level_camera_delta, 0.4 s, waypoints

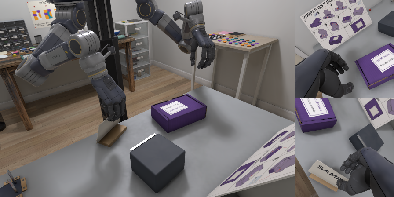R -142 355 539, -27 95 14, 85 31 -43, 20, tips 15 29 125, 21 64 126, 4 64 126, -12 66 122, -28 68 109. L 192 276 756, -19 97 -12, -47 2 88, 30, tips 15 -25 125, 21 -70 125, 4 -70 126, -13 -70 122, -28 -71 109. Base. Camera 473, -2 50 87, 100 5 0

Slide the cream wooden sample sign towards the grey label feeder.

R494519504500500500488t500505500i500493500m500494500r500494500l500494500 L500500500500500500501t500500500i500500500m500500500r500499500l500500500
